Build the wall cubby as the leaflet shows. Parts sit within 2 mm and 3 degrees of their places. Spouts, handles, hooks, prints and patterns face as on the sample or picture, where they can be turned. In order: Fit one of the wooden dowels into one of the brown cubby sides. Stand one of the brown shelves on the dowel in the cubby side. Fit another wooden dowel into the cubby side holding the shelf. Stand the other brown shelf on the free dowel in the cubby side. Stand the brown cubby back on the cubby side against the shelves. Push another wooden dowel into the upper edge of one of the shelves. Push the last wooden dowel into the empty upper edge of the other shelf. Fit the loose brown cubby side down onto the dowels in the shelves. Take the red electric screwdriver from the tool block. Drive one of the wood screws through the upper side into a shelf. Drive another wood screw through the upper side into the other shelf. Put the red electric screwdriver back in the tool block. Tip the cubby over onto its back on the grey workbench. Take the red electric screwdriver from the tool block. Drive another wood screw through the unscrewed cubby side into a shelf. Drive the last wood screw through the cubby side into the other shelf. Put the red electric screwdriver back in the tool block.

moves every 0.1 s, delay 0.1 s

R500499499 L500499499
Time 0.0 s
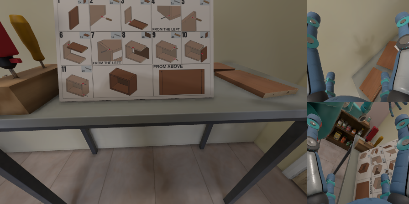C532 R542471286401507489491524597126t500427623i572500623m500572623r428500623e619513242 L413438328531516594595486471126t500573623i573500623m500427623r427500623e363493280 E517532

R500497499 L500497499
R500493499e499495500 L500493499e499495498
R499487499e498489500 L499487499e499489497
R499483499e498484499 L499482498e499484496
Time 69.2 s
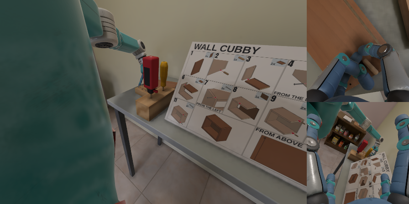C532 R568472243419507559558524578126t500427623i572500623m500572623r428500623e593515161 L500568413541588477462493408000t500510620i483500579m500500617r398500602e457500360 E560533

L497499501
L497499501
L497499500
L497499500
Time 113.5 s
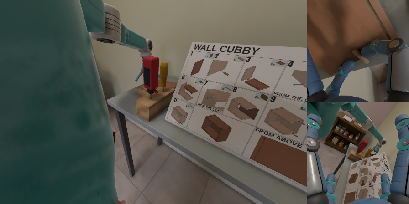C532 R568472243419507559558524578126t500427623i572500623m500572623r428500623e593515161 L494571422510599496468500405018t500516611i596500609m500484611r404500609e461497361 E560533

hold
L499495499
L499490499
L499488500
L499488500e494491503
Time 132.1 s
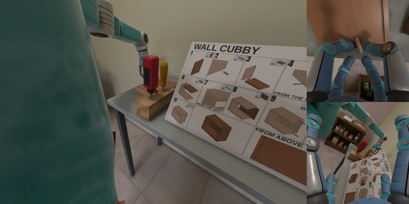C532 R568472243419507559558524578126t500427623i572500623m500572623r428500623e593515161 L492563423518598492512489401021t500517623i517500623m500483623r483500623e456492362 E560533

hold
L499499499500499500500
hold
L499498500500499500500
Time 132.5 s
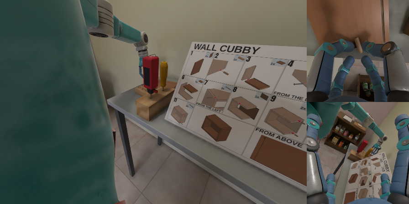C532 R568472243419507559558524578126t500427623i572500623m500572623r428500623e593515161 L492563422518598492514489402021t500517623i517500623m500483623r483500623e455492362 E560533

L500498500
hold
L499499499500499500500
hold
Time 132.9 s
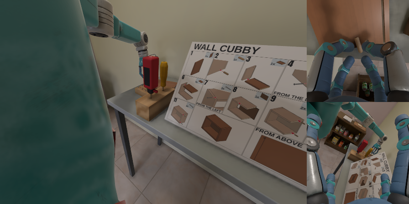C532 R568472243419507559558524578126t500427623i572500623m500572623r428500623e593515161 L492563422518598492515489402021t500517623i517500623m500483623r483500623e455492362 E560533

L499498500
L500498500499499499500
hold
L499499500500499500500
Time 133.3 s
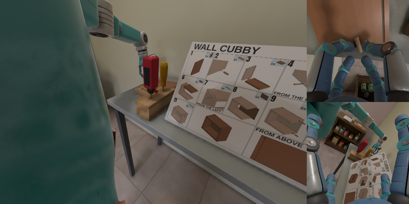C532 R568472243419507559558524578126t500427623i572500623m500572623r428500623e593515161 L492563423519598491516488402021t500517623i517500623m500483623r483500623e456492362 E560533

hold
hold
L499498499500499500500
hold
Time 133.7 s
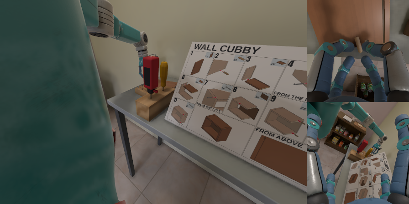C532 R568472243419507559558524578126t500427623i572500623m500572623r428500623e593515161 L492563423519598491517488402021t500517623i517500623m500483623r483500623e455492362 E560533

hold
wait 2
L500499500500499500500
hold
L499498499499499499500
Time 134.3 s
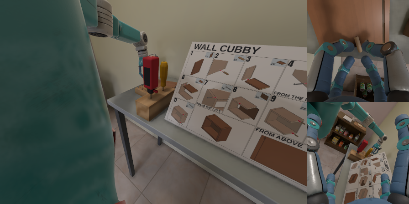C532 R568472243419507559558524578126t500427623i572500623m500572623r428500623e593515161 L492563423519598492518488402021t500517623i517500623m500483623r483500623e455492362 E560533

L499498499
L499499500500499500500
hold
L499499499500499500500
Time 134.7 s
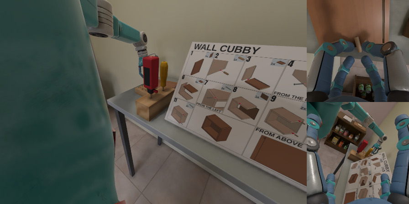C532 R568472243419507559558524578126t500427623i572500623m500572623r428500623e593515161 L492563423519598491520487403021t500517623i517500623m500483623r483500623e455492362 E560533

L499498499
L499498500
L500498500500499500500
hold
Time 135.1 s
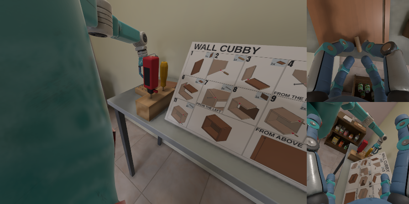C532 R568472243419507559558524578126t500427623i572500623m500572623r428500623e593515161 L491563423519598491520487403021t500517623i517500623m500483623r483500623e455492362 E560533

hold
L499499499500499500500
hold
hold
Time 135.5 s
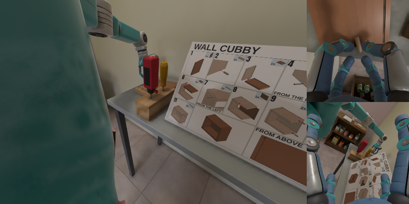C532 R568472243419507559558524578126t500427623i572500623m500572623r428500623e593515161 L492563422519598491522487403021t500517623i517500623m500483623r483500623e454492362 E560533

L499498500499499499500
hold
hold
L499499499500499500500
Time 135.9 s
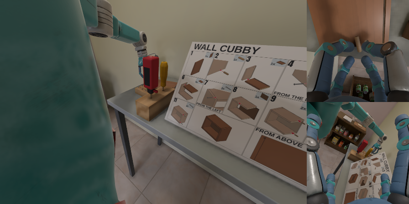C532 R568472243419507559558524578126t500427623i572500623m500572623r428500623e593515161 L491563422520597491523486404021t500517623i517500623m500483623r483500623e455492362 E560533

hold
hold
L499498500500499500500
hold
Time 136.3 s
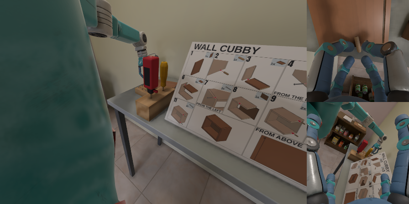C532 R568472243419507559558524578126t500427623i572500623m500572623r428500623e593515161 L491563422520598491524486404021t500517623i517500623m500483623r483500623e454492362 E560533

L499499500500499500500
hold
hold
L500498499500499500500
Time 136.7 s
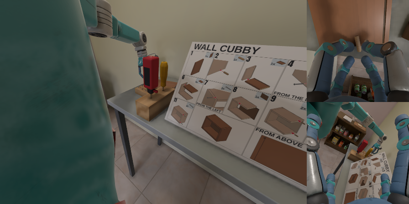C532 R568472243419507559558524578126t500427623i572500623m500572623r428500623e593515161 L491563423520598491525486404021t500517623i517500623m500483623r483500623e454492362 E560533

hold
hold
L499499500499499500500
hold
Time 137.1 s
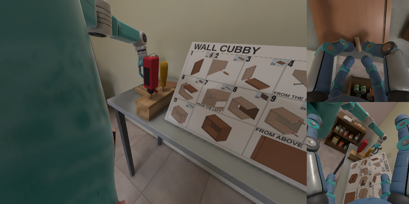C532 R568472243419507559558524578126t500427623i572500623m500572623r428500623e593515161 L491563422520598491526486404021t500517623i517500623m500483623r483500623e455492362 E560533

L499498499500499499500
L499498499
hold
L500499500500499500500
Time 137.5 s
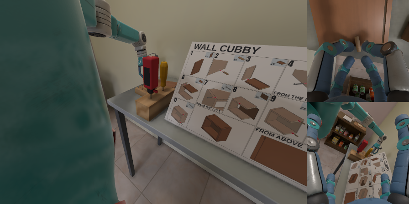C532 R568472243419507559558524578126t500427623i572500623m500572623r428500623e593515161 L491563422521597491527485405021t500517623i517500623m500483623r483500623e454492362 E560533

hold
hold
L498498499500499500500
hold
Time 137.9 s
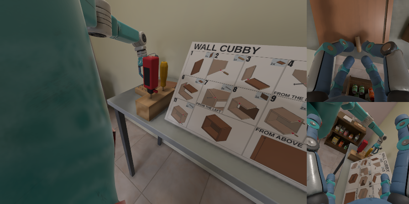C532 R568472243419507559558524578126t500427623i572500623m500572623r428500623e593515161 L491563422521597491528485405021t500517623i517500623m500483623r483500623e453492362 E560533

hold
L500499500499499500500
hold
hold
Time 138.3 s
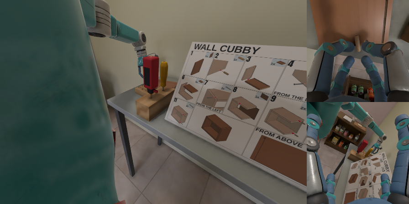C532 R568472243419507559558524578126t500427623i572500623m500572623r428500623e593515161 L491563422521597490530484406021t500517623i517500623m500483623r483500623e454492362 E560533

hold
L499498500500499500500
hold
hold
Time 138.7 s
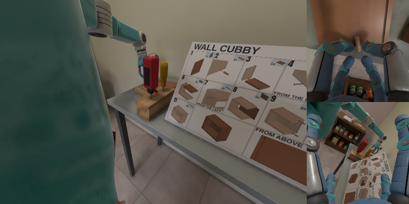C532 R568472243419507559558524578126t500427623i572500623m500572623r428500623e593515161 L491562423521597491530484406021t500517623i517500623m500483623r483500623e454492362 E560533

L499498499500499499500
hold
L499499499500499500500
hold
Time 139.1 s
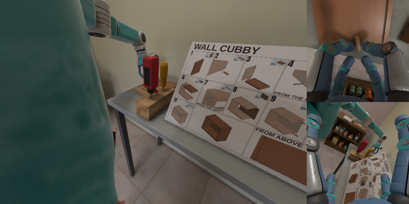C532 R568472243419507559558524578126t500427623i572500623m500572623r428500623e593515161 L491562422522597491532484406021t500517623i517500623m500483623r483500623e453492362 E560533

L499499500
L499498500500499500500
hold
hold
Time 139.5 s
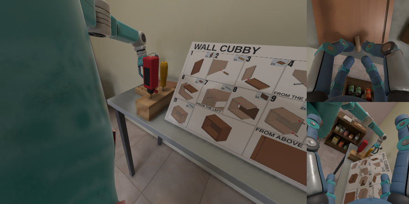C532 R568472243419507559558524578126t500427623i572500623m500572623r428500623e593515161 L491562422522597491532484407021t500517623i517500623m500483623r483500623e453492362 E560533

L499499500500499500500
hold
L499499499499499499500
hold
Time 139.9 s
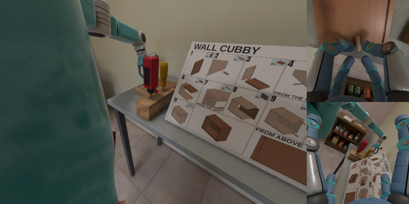C532 R568472243419507559558524578126t500427623i572500623m500572623r428500623e593515161 L491562422522597491534483407021t500517623i517500623m500483623r483500623e453492362 E560533

L499498499500499500500
hold
hold
L500499500500499500500
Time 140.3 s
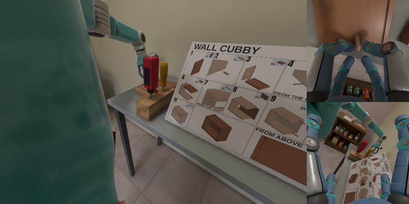C532 R568472243419507559558524578126t500427623i572500623m500572623r428500623e593515161 L491562422522597491534483408021t500517623i517500623m500483623r483500623e453492362 E560533

hold
hold
hold
L499498499499499500500
hold
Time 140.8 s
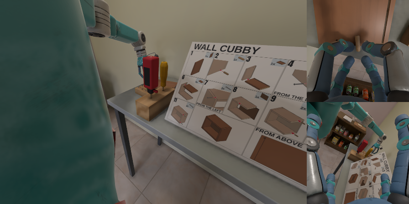C532 R568472243419507559558524578126t500427623i572500623m500572623r428500623e593515161 L491562422522597491536483408021t500517623i517500623m500483623r483500623e453492362 E560533

L499499500500499499500
L499499500
L499498500500499500500
hold
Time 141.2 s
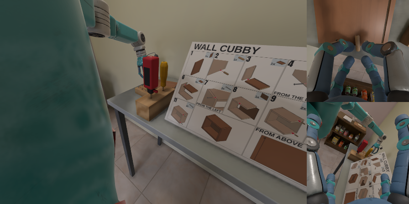C532 R568472243419507559558524578126t500427623i572500623m500572623r428500623e593515161 L491562422523597491537482409021t500517623i517500623m500483623r483500623e453492362 E560533

L499499499500499500500
L499499499
hold
L500498499499499500500
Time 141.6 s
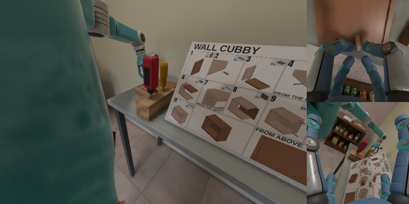C532 R568472243419507559558524578126t500427623i572500623m500572623r428500623e593515161 L491562422523597491538482409021t500517623i517500623m500483623r483500623e452492362 E560533

hold
L499499500
L499499500500499500500
hold
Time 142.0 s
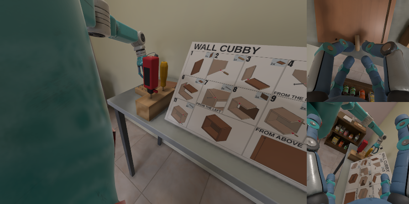C532 R568472243419507559558524578126t500427623i572500623m500572623r428500623e593515161 L491562422523597490539482410021t500517623i517500623m500483623r483500623e453492362 E560533

hold
L499498500500499499500
hold
L499499499500499500500
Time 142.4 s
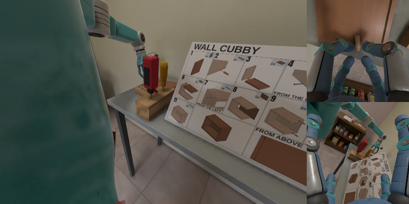C532 R568472243419507559558524578126t500427623i572500623m500572623r428500623e593515161 L491562422524597490540481410021t500517623i517500623m500483623r483500623e452492362 E560533

L499499499
L499499500500499500500
hold
hold
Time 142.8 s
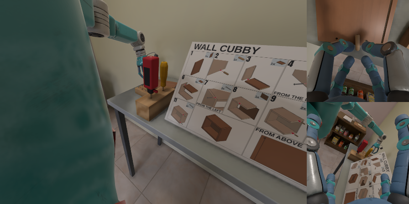C532 R568472243419507559558524578126t500427623i572500623m500572623r428500623e593515161 L490562422524597491541481411021t500517623i517500623m500483623r483500623e452492362 E560533

L499498499
hold
hold
hold
L499499500499500499500
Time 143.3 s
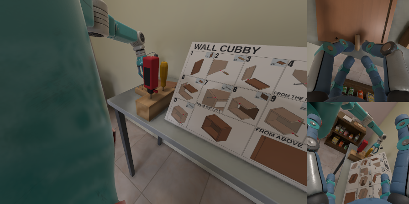C532 R568472243419507559558524578126t500427623i572500623m500572623r428500623e593515161 L490562422524597491541481411021t500517623i517500623m500483623r483500623e452492362 E560533

L499499500499500497500
L499499500499500497500
L498499500499500497500
L499499499499500497500
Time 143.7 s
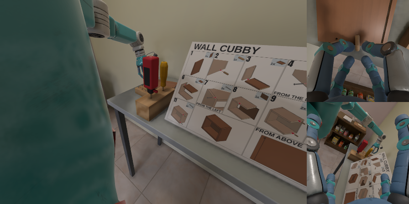C532 R568472243419507559558524578126t500427623i572500623m500572623r428500623e593515161 L490562422527596489541478411021t500517623i517500623m500483623r483500623e453493362 E560533

L498499499499499497500
L498499500499500497500
L498499501499500497500
L499499500499500497500
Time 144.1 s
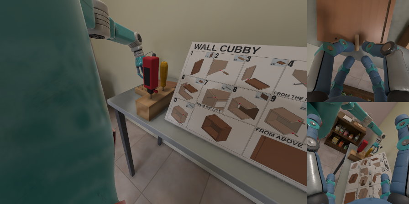C532 R568472243419507559558524578126t500427623i572500623m500572623r428500623e593515161 L490562423532594488540475412021t500517623i517500623m500483623r483500623e453494362 E560533

L499500499499500497500
L498500499499500497500
L498499500499500497500
L499498500499500497500
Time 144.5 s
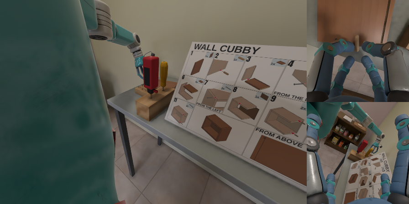C532 R568472243419507559558524578126t500427623i572500623m500572623r428500623e593515161 L489563422536592486539472412021t500517623i517500623m500483623r483500623e455494362 E560533

L499499500499500497500
L499499500499500497500
L499499499499500497500e514500499
L498499499499500497500e513499498
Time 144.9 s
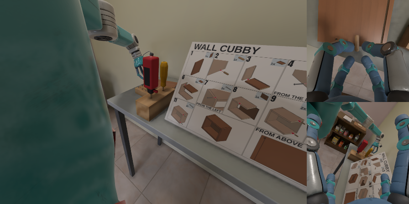C532 R568472243419507559558524578126t500427623i572500623m500572623r428500623e593515161 L489563423541590485537469413021t500517623i517500623m500483623r483500623e460495361 E560533

L498499498499500497500e511500498
hold
hold
L499499500500500499500
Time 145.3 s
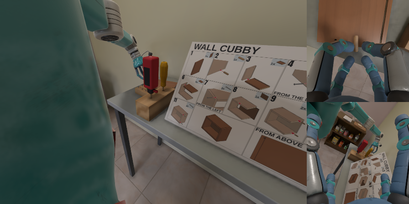C532 R568472243419507559558524578126t500427623i572500623m500572623r428500623e593515161 L489562422543589484536467413021t500517623i517500623m500483623r483500623e463495361 E560533

L498499499500500498500
hold
L499498499500500499500
L499498499500500498500
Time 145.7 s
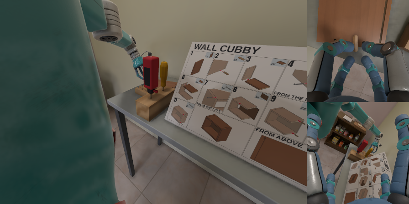C532 R568472243419507559558524578126t500427623i572500623m500572623r428500623e593515161 L489562422545588484536466413021t500517623i517500623m500483623r483500623e462495361 E560533

L499498498499500498500
Le505501499
L500498499500500499500e506501499
L500498499500500498500e496501500
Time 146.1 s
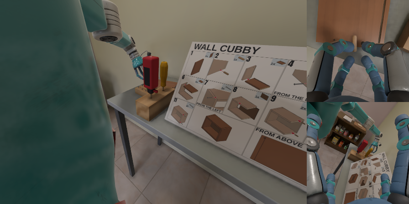C532 R568471243419507559558524578126t500427623i572500623m500572623r428500623e593515161 L489562422546587483535465413021t500517623i517500623m500483623r483500623e463495361 E560533

L499498499499500497500e486500499
L498499498e489502500
Le495500500
hold
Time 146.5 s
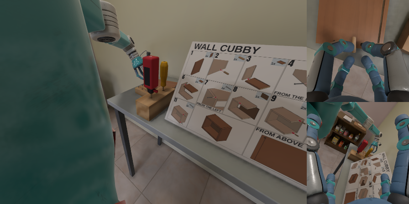C532 R568472243419507559558524578126t500427623i572500623m500572623r428500623e593515161 L489562421549585482534463414021t500517623i517500623m500483623r483500623e459496361 E560533

L499499499500500499500e494500500
L498499499499500498500e498500499
L498498498499499497500e506502500
Le507501499
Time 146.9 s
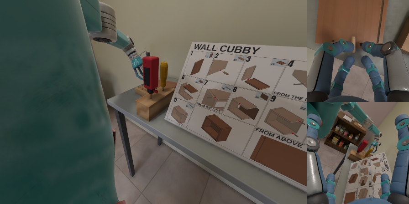C532 R568472243419507558558524578126t500427623i572500623m500572623r428500623e593515161 L488562421550585482534462414021t500517623i517500623m500483623r483500623e459496361 E560533

hold
hold
L498499499500500499500
L499499498500500498500
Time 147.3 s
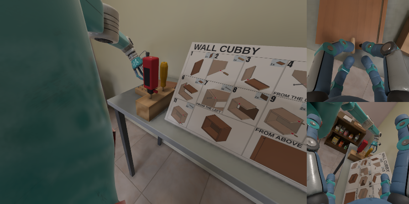C532 R568472243419507559558524578126t500427623i572500623m500572623r428500623e593515161 L488562421552583482533461414021t500517623i517500623m500483623r483500623e460497361 E560533

L499498498499500498500
L500498498
L499498499500500499500
L500498498500501498500
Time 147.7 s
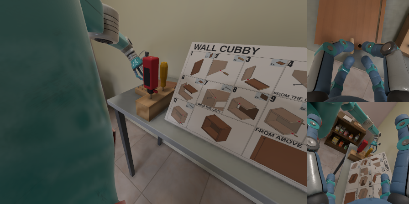C532 R568472243419507559558524578126t500427623i572500623m500572623r428500623e593515161 L488562420554582481533459415021t500517623i517500623m500483623r483500623e460497361 E560533

L500498498499500498500
L499499498499500498500
hold
L499498499
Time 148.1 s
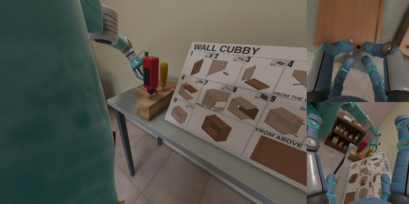C532 R568472243419507559558524578126t500427623i572500623m500572623r428500623e593515161 L488562419556581480531458415021t500517623i517500623m500483623r483500623e458497361 E560533

hold
hold
hold
Le505502500
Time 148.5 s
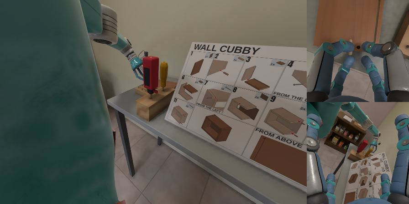C532 R568472243419507559558524578126t500427623i572500623m500572623r428500623e593515161 L488562419556581480531458415021t500517623i517500623m500483623r483500623e459497361 E560533

R499498499 Le513503500
Re503502502 Le514504500
Re503503502 L500499500e507504501
R499499500 Le503502502
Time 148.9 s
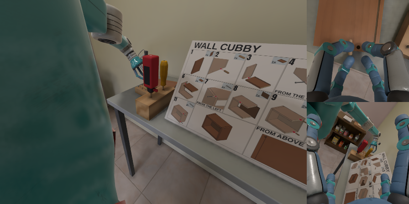C532 R568470243419507559558524578126t500427623i572500623m500572623r428500623e593514161 L488560420556581480531458415021t500517623i517500623m500483623r483500623e463497361 E560533

Le501502501
Le500501501
Le499501501
Le499501501
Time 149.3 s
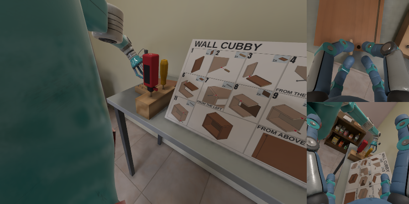C532 R568470243419507559558524578126t500427623i572500623m500572623r428500623e594514161 L488560420556581480531458415021t500517623i517500623m500483623r483500623e463497361 E560533

Le500501501
Le500500501
Le500500501
hold
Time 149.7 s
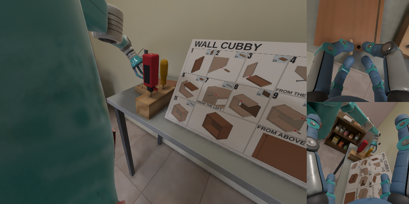C532 R568470243419507559558524578126t500427623i572500623m500572623r428500623e594514161 L488560420556581480531458415021t500517623i517500623m500483623r483500623e463497361 E560533

hold
hold
R499499500 B501500502
L499499499 B502500502
R499499501 L499499499 B502500504
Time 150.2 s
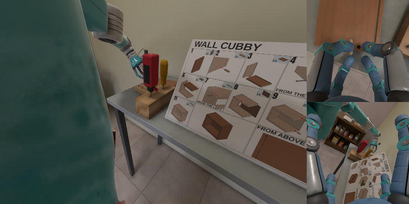C532 R568470243419507559558524578126t500427623i572500623m500572623r428500623e594514161 L488560420556581480531458415021t500517623i517500623m500483623r483500623e463497361 E560533

R499499501500499500500 B502500505
R498498501 L497498498 B503500505
L498498498500501500500e498500501 B503500504
L501499498e499501502 B502501504
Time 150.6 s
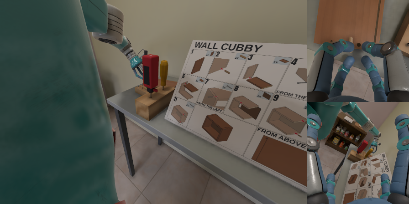C532 R568470243419507558558524578126t500427623i572500623m500572623r428500623e593514162 L488560419556580480530458415021t500517623i517500623m500483623r483500623e463497360 E560533

L502500498499501500500e499502500
L503497499e500499500 B501501502
R499499498 L502498499e500500499
R500499498500501500500 Le500499500
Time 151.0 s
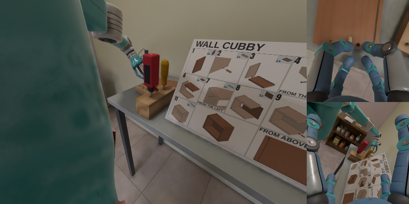C532 R568470243419507558558524578126t500427623i572500623m500572623r428500623e594514162 L489560419556580479530457415021t500517623i517500623m500483623r483500623e463496361 E560533

L501499499
L500499499
hold
hold
